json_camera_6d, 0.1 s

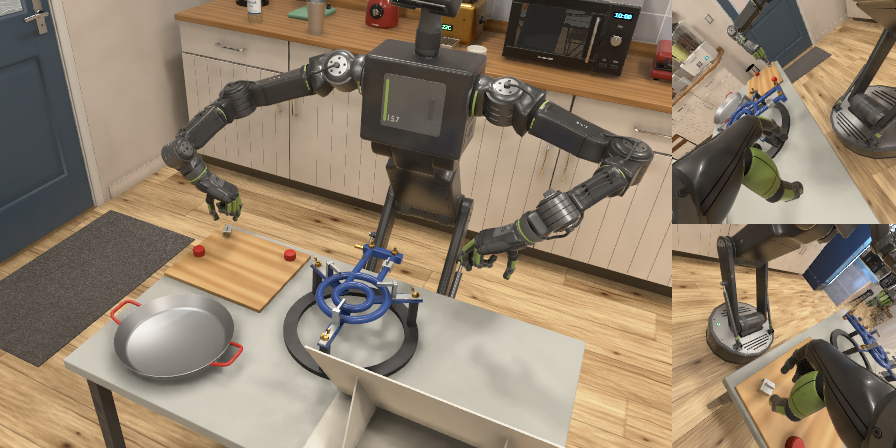R -300 -21 1617, -4 83 55, 100 3 2, 21, tips 15 21 124, 16 72 125, 6 43 74, -10 40 66, -22 39 60. L 337 99 1314, -2 81 59, 91 26 -32, 66, tips 15 -6 124, 23 -87 125, 6 -87 125, -10 -40 66, -22 -39 60. Base. Camera 967, 3 -83 -56
{"right": {"position": [-0.300, -0.021, 1.617], "rotation": [-0.001, -0.550, 0.835, 0.999, 0.033, 0.023], "gripper": 0.021, "thumb": [0.015, 0.021, 0.124], "index": [0.016, 0.072, 0.125], "middle": [0.006, 0.043, 0.074], "ring": [-0.010, 0.040, 0.066], "little": [-0.022, 0.039, 0.060]}, "left": {"position": [0.337, 0.099, 1.314], "rotation": [0.406, -0.534, 0.742, 0.913, 0.258, -0.315], "gripper": 0.066, "thumb": [0.015, -0.006, 0.124], "index": [0.023, -0.087, 0.125], "middle": [0.006, -0.087, 0.125], "ring": [-0.010, -0.040, 0.066], "little": [-0.022, -0.039, 0.060]}, "base": [0.000, 0.000, 0.000]}

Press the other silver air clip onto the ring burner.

{"right": {"position": [-0.302, -0.020, 1.619], "rotation": [-0.006, -0.551, 0.835, 0.999, 0.036, 0.032], "gripper": 0.021, "thumb": [0.015, 0.021, 0.124], "index": [0.015, 0.072, 0.125], "middle": [0.006, 0.043, 0.075], "ring": [-0.010, 0.040, 0.065], "little": [-0.021, 0.039, 0.060]}, "left": {"position": [0.337, 0.099, 1.314], "rotation": [0.407, -0.535, 0.741, 0.913, 0.259, -0.315], "gripper": 0.066, "thumb": [0.015, -0.006, 0.124], "index": [0.024, -0.088, 0.126], "middle": [0.006, -0.088, 0.125], "ring": [-0.010, -0.040, 0.065], "little": [-0.021, -0.039, 0.059]}, "base": [0.000, 0.000, 0.000]}
